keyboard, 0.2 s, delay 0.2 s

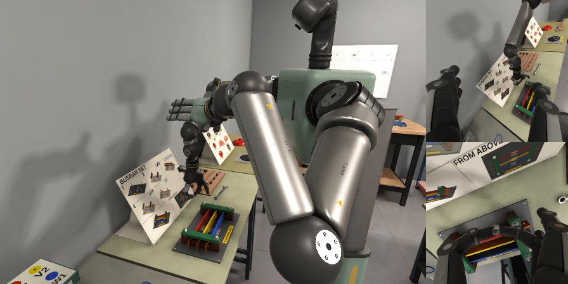R -86 596 1017, 2 100 1, 60 -1 80, 11, tips 0 -16 128, 23 77 145, 0 12 130, -23 78 145. L -53 166 734, -39 37 84, 88 42 22, 126, tips 0 76 145, 23 -74 147, 0 -74 147, -23 -74 147. Base. Camera 1548, 0 31 95, 100 -1 0

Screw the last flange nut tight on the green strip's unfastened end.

R> a4 s29 q16 x11
